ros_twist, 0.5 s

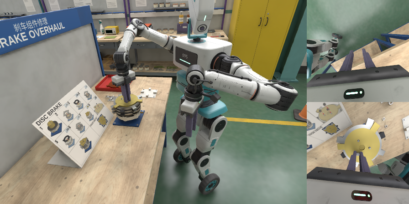R 506 -76 161, 0 0 -100, -97 -25 0, 12. L 379 361 188, 0 0 -100, 86 50 0, 36. Base. Camera 767 798 707, -37 -75 -54, -88 47 -6

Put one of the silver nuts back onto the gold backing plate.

right_twist: {linear: {x: -0.002, y: 0.002, z: 0.000}, angular: {x: -0.01, y: 0.00, z: -0.48}}
right_gripper: {position: 0.027}
left_twist: {linear: {x: 0.000, y: 0.000, z: 0.000}, angular: {x: 0.00, y: 0.00, z: 0.00}}
left_gripper: {position: 0.036}
cmd_vel: {linear: {x: 0.000, y: 0.000}, angular: {z: 0.000}}
